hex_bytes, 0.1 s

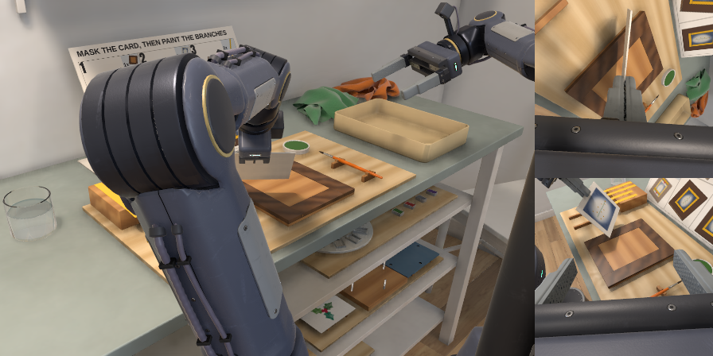R 255 284 983, -87 41 -26, -29 0 96, 110. L -17 355 792, -4 77 64, -6 -64 76, 0. Base. Camera 506, 1 45 89, 100 -3 0

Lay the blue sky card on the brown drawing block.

8008008008008008000007C089B8977F670F92BFF4800800800
